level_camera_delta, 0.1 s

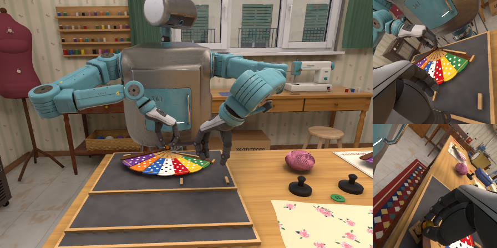R -77 328 798, 0 100 0, 99 0 -12, 10, tips 15 35 124, 24 59 125, 7 60 124. L 72 281 576, 0 100 -1, 72 -1 -69, 42, tips 15 -18 124, 21 -75 125, 4 -75 125. Base. Camera 385, 0 30 95, 100 1 0

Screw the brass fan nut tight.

R500500500500500500490t502505499i499496499m500497499 L500500500500500500501t500500500i500500500m500500500 B500500500
